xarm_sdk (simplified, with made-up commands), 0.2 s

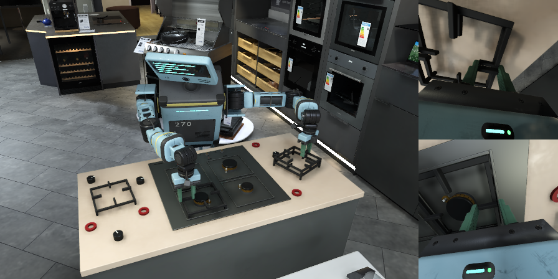R 668 -51 920, 0 -2 -100, 27 -96 2, 45. L 376 575 927, 0 0 -100, -58 81 0, 40. Base. Camera 1756 -49 1812, -87 8 -49, 9 100 0
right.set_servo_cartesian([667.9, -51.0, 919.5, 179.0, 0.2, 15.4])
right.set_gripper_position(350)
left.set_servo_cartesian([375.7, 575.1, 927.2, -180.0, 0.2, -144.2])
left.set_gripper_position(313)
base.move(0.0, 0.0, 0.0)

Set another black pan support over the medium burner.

right.set_servo_cartesian([667.5, -54.9, 931.5, 179.0, 0.2, 15.5])
left.set_servo_cartesian([378.3, 570.9, 940.2, -179.9, 0.3, -144.2])
left.set_gripper_position(207)
base.move(0.0, 0.1, 0.0)
